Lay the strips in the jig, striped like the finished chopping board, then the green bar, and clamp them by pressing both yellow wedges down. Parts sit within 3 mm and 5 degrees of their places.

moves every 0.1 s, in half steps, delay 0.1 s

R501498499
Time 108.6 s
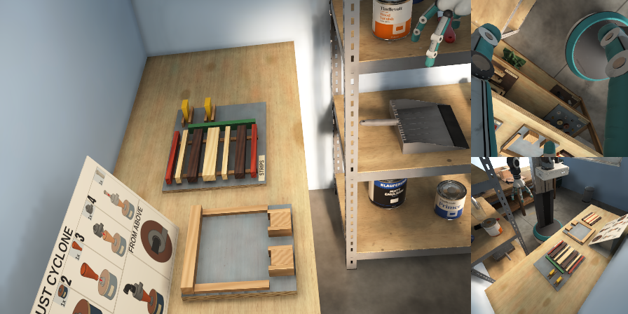C542 R598665509500600500472500404158t500410647i585472647m553573647r447573647l415472647e612532437

Ri502499499l498499499
Ri510497495l490497495
Ri519494489l481494489
Ri518494489l482494489
Ri516495489l484495489
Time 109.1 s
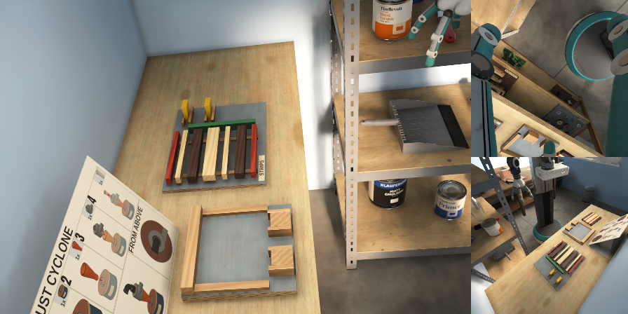C542 R598665509500600500472500404158t500410647i601467638m553573647r447573647l399467638e612532437

Ri512496491l488496491
Ri507498494l493498494
Ri504499496l496499496
hold
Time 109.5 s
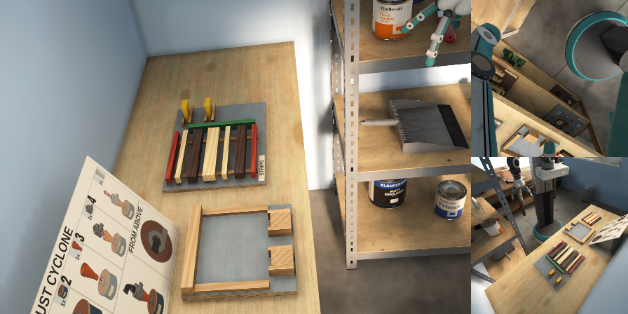C542 R598665509500600500472500404158t500410647i611464631m553573647r447573647l389464631e612532437

R482500496500508500500t500504500m498497500r502497500
R453502491500518500500t500507500m496494500r504494500
R429504488500528500500t500510500m494492500r506492500
R415504485500534500500t500510500m494492500r506492500
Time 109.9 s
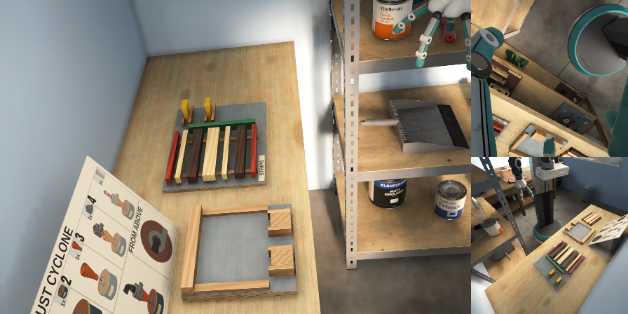C542 R591666508500600500463500407153t500415647i612464629m550568647r450568647l388464629e610532437

R409504486500536500500t500509500m494491500r506491500
R409504486501538501500t500507500m494491500r506491500
R409504486501538501500t500505500m494491500r506491500
R410504484499536501500t500505500m493491500r507491500
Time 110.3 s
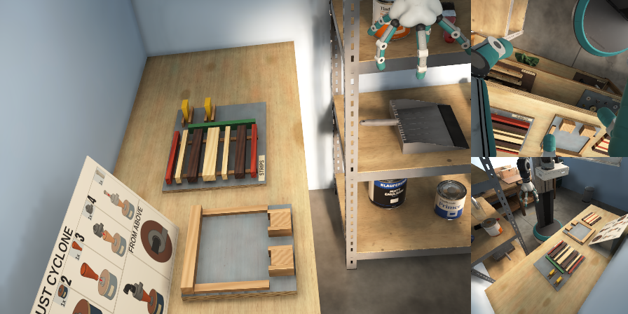C542 R568667504501600500436501423126t500427647i612464629m541556647r459556647l388464629e600534438

R409504486499536501500t500506500m493491500r507491500
R409506486501538501500t500507500m493491500r507491500
R409504486501538501500t500508500m493491500r507491500
R412504486499538501500t500508500m493491500r507491500
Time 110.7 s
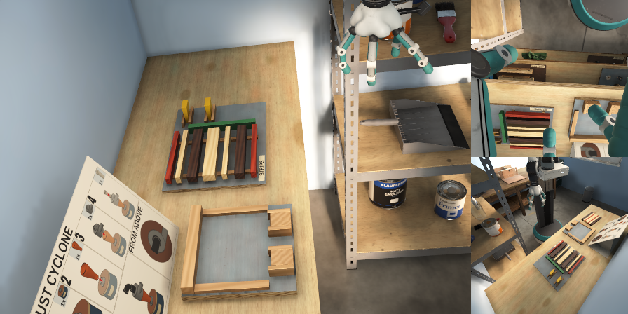C542 R550668502501600500419501442106t500434647i612464629m534547647r466547647l388464629e593537439

R412504486499538501500t500509500m493491500r507491500
R410504487501536501500t500509500m493490497r507490497
R412502486501536501500t500509500m493490493r507490493
R412504486500538503500t500509499m493490489r507490489
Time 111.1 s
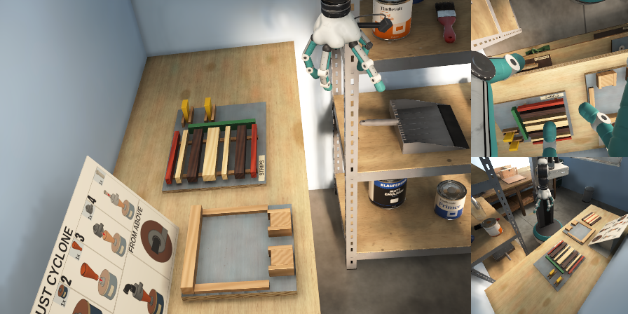C542 R527670498501600500404501471076t500446647i612464629m525534644r475534644l388464629e581543440

R410504484499538501500t500510499m494491488r506491488
R410504484499536501500t500511496m494492492r506492492
R420504488501534501500t500511492m494492496r506492496
R435502491501528501500t500511489m498497499r502497499
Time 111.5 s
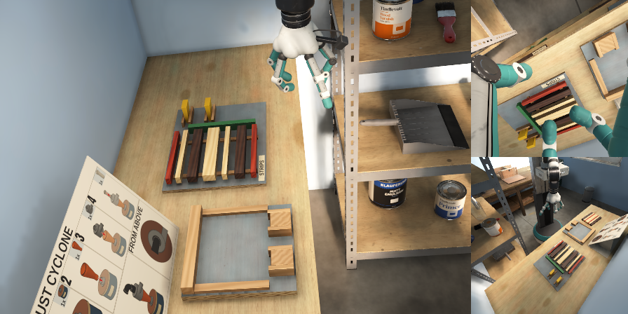C542 R507671496501600500400501499050t500459643i612464629m517524633r483524633l388464629e571551441

R457500493499518501500t500510490m498497500r502497500
Rt500510494m499498500r501498500
Rt500507499m499499500r501499500
R503496500501500501500t500501501i499500501m497496497r503496497l501500501
